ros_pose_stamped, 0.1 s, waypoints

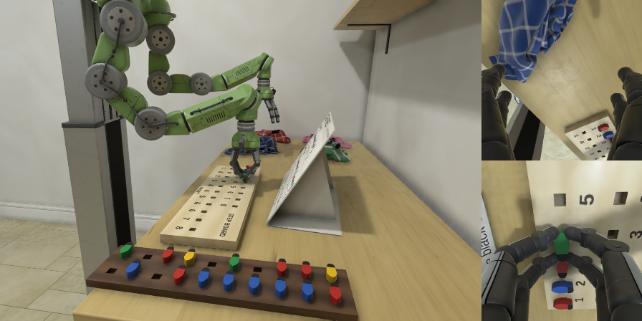R 431 -136 60, 0 0 -100, -99 17 0, 5, tips 19 -10 146, 18 11 146, -18 11 146, -18 -10 146. L 520 312 188, 0 0 -100, 73 -68 0, 126, tips 18 74 147, 18 -74 147, -18 -74 147, -18 74 147. Base. Camera 406 -1120 379, 1 96 -27, 100 0 1
right_pose: {position: {x: 0.4305, y: -0.1361, z: 0.0596}, orientation: {x: 0.645, y: -0.764, z: 0.001, w: 0.001}}
right_gripper: {position: 0.0046}
right_thumb: {thumb_x: 0.0187, thumb_y: -0.0100, thumb_z: 0.1458}
right_index: {index_x: 0.0184, index_y: 0.0106, index_z: 0.1457}
right_middle: {middle_x: -0.0184, middle_y: 0.0110, middle_z: 0.1459}
right_ring: {ring_x: -0.0184, ring_y: -0.0104, ring_z: 0.1460}
left_pose: {position: {x: 0.5197, y: 0.3120, z: 0.1885}, orientation: {x: 0.917, y: 0.398, z: 0.000, w: 0.002}}
left_gripper: {position: 0.1261}
left_thumb: {thumb_x: 0.0184, thumb_y: 0.0740, thumb_z: 0.1466}
left_index: {index_x: 0.0184, index_y: -0.0741, index_z: 0.1465}
left_middle: {middle_x: -0.0184, middle_y: -0.0741, middle_z: 0.1465}
left_ring: {ring_x: -0.0184, ring_y: 0.0741, ring_z: 0.1465}
base: {forward: 0.0000, left: 0.0000, turn_left: 0.000}

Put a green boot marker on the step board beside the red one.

right_pose: {position: {x: 0.4311, y: -0.1367, z: 0.0581}, orientation: {x: 0.643, y: -0.766, z: 0.002, w: 0.000}}
right_gripper: {position: 0.0000}
right_thumb: {thumb_x: 0.0185, thumb_y: -0.0020, thumb_z: 0.1417}
right_index: {index_x: 0.0184, index_y: -0.0027, index_z: 0.1398}
right_middle: {middle_x: -0.0184, middle_y: -0.0046, middle_z: 0.1394}
right_ring: {ring_x: -0.0184, ring_y: 0.0042, ring_z: 0.1394}
left_pose: {position: {x: 0.5198, y: 0.3112, z: 0.1887}, orientation: {x: 0.919, y: 0.395, z: -0.002, w: -0.001}}
base: {forward: -0.0005, left: 0.0002, turn_left: 0.000}
